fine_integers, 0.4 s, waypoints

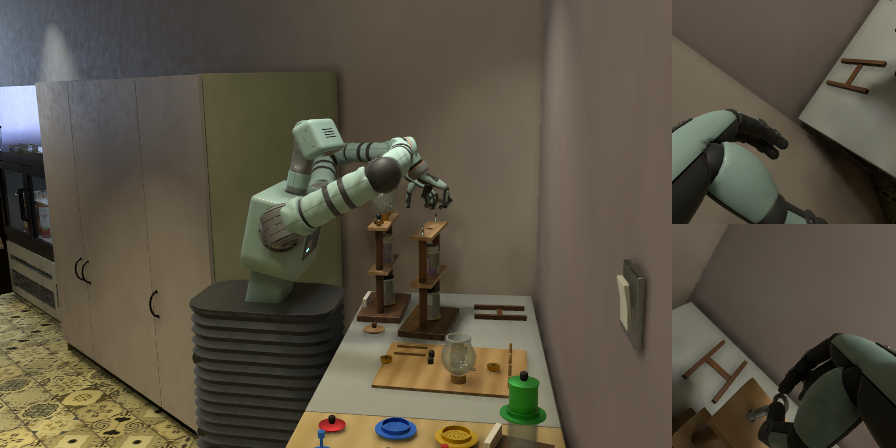R 490 56 323, 0 1 -100, 100 0 0, 5, tips 14 26 90, 15 49 91, 5 37 55. L 412 359 284, 0 0 -100, -97 23 0, 69, tips 13 1 104, 18 -80 105, 3 -79 105. Base. Camera 626 -1990 697, -21 96 -20, 98 20 -3
49020,5594,32330,-22232,-22168,-102,463,1440,2595,9017,1522,4934,9114,540,3702,5507,41224,35888,28353,19461,-24600,33,6854,1255,147,10447,1763,-7986,10535,315,-7948,10542,0,0,0

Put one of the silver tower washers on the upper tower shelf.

48808,5676,31411,-22232,-22168,-97,0,1461,2818,8881,1529,4654,8987,537,3704,5499,41228,35899,28345,19466,-24608,14,6866,1261,121,10451,1759,-7991,10532,319,-7944,10538,3,-2,1
